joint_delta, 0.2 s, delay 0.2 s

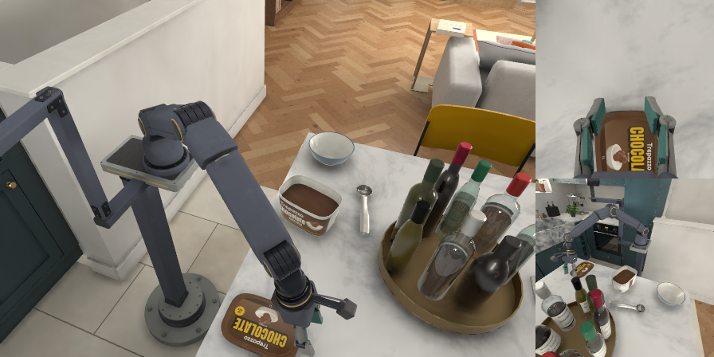R joints 37 56 4 61 10 47 139, 643 -319 47, 32 0 -95, 0 -100 0, 56. Camera 657 -636 746, -25 69 -68, 94 35 2

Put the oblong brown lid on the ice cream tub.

R501506500507502485496500
